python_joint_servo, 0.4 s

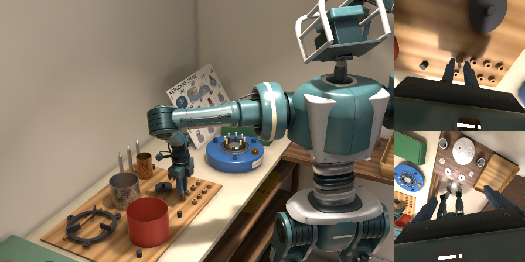R joints 136 27 -124 61 -51 102 -154, 524 -243 517, 0 0 -100, 0 -100 0, 110. L joints 63 97 -105 113 75 -51 75, 252 475 57, 0 0 -100, 81 -59 0, 22. Torso joints 479. Base. Camera -1281 575 1101, 88 -9 -46, -12 -99 -3
right.servo_j([2.373, 0.471, -2.166, 1.063, -0.887, 1.779, -2.693])
right.gripper.move(0.110)
left.servo_j([1.103, 1.694, -1.827, 1.971, 1.302, -0.891, 1.300])
left.gripper.move(0.022)
torso.move(0.479)
base.move(0.000, 0.000, 0.000)

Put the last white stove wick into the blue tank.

left.servo_j([1.099, 1.687, -1.830, 1.966, 1.298, -0.886, 1.305])
left.gripper.move(0.007)
